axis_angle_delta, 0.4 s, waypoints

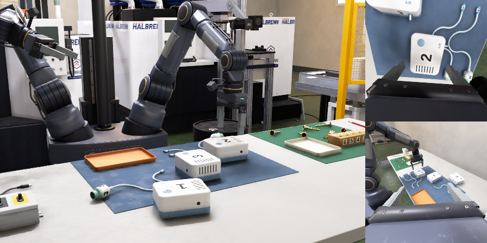R 328 -153 352, 39 84 -38, 92 -39 7, 110. L 461 351 106, 1 -5 -100, -99 -16 -1, 110. Camera 1726 -245 466, -92 31 -24, 32 95 0

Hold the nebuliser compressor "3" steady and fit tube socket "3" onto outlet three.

right position: 0.0 0.0 0.0; rotation: 0.26 -0.82 0.51 0.1
left position: 0.4 -0.2 -0.5; rotation: 0.56 0.45 -0.69 2.9
